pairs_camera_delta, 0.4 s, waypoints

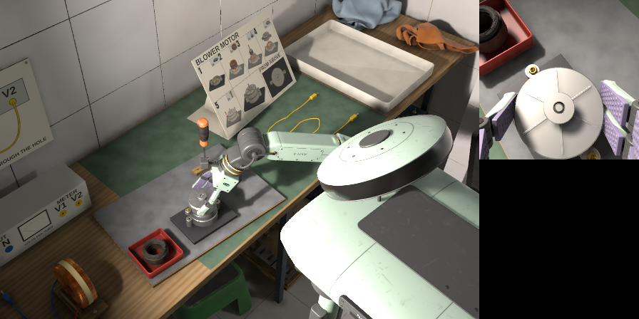R -108 113 1597, -57 62 54, -8 -69 72, 80. Base. Camera 2148, 0 -72 -70

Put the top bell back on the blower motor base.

position x=+1 y=+17 z=+16 rotation rx=+0.1 ry=+0.0 rz=+0.0 grip=-12
